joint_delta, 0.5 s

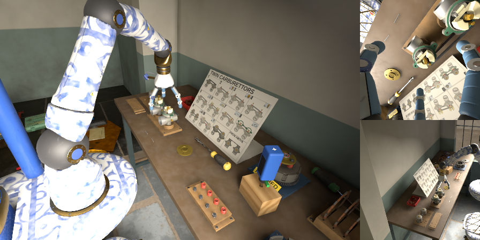R joints -28 29 8 91 -4 57 28, 480 285 998, 4 5 -100, 99 15 5, 138, tips 0 -75 147, 67 39 147, -67 39 147. Torso joints 536. Base. Camera 114 -470 1410, 44 73 -52, 86 -51 2

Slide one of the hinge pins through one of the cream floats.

R413479449628517410778465t500513500i482490500m518490500 B500500500
